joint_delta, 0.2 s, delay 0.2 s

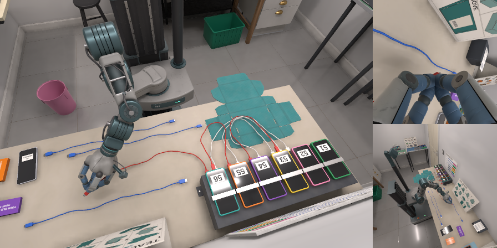R joints 71 -78 16 128 44 6 92, 521 -337 915, 42 -64 -64, -34 -77 54, 0, tips 0 -9 158, 9 0 158, 0 9 158, -9 0 159. Torso joints 521. Base. Camera 779 -64 1668, -47 17 -86, 29 96 2

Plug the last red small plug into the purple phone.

R547480429548403437384500t500531477i457500463m500459464r544500462 B500500500
